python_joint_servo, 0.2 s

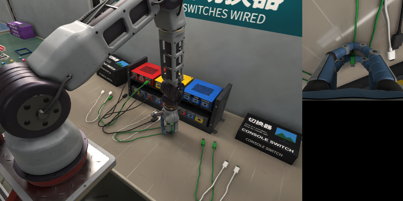R joints 10 59 113 1 9 -67, 651 -85 815, 0 0 -100, 55 83 0, 0, tips 19 -3 147, 18 6 147, -18 11 145, -18 -12 146. Torso joints 564. Base. Camera 66 -386 1481, 66 46 -59, 58 -81 2
arm.servo_j([0.179, 1.024, 1.966, 0.009, 0.150, -1.172])
arm.gripper.move(0.000)
arm.move_thumb(0.019, -0.003, 0.147)
arm.move_index(0.018, 0.006, 0.147)
arm.move_middle(-0.018, 0.011, 0.145)
arm.move_ring(-0.018, -0.012, 0.146)
torso.move(0.564)
base.move(0.000, 0.000, 0.000)

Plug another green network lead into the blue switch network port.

arm.servo_j([0.178, 1.009, 1.978, 0.003, 0.150, -1.165])
arm.move_thumb(0.018, 0.036, 0.114)
arm.move_index(0.018, -0.046, 0.095)
arm.move_middle(-0.018, -0.038, 0.101)
arm.move_ring(-0.018, 0.038, 0.101)
